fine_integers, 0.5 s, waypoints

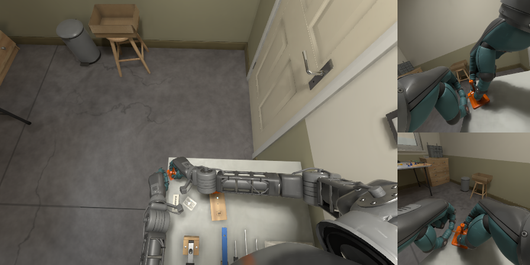R 376 11 23, 5 50 -86, 99 -10 0, 4, tips 15 34 124, 16 61 124, 6 44 69, -10 41 61. L 384 43 9, 31 -29 -91, -93 10 -35, 0, tips 17 -39 106, 19 -51 108, 7 -45 63, -10 -43 56. Base. Camera 209 -28 844, 31 -18 -93, -50 -87 0
37589,1053,2275,-20284,-18345,-5544,402,1526,3369,12382,1567,6147,12442,647,4395,6913,-997,4141,6069,38375,4344,885,-19619,23027,-6707,0,1748,-3856,10641,1925,-5079,10791,657,-4454,6312,-985,-4318,5557,0,0,0

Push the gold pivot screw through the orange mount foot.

37506,1098,2078,-20242,-18443,-5471,0,1574,3843,12287,1627,5719,12355,641,4399,6931,-997,4150,6070,38355,4374,883,-19532,23129,-6706,0,1818,-4335,10425,2034,-4578,10467,651,-4456,6380,-985,-4325,5641,2,2,-4
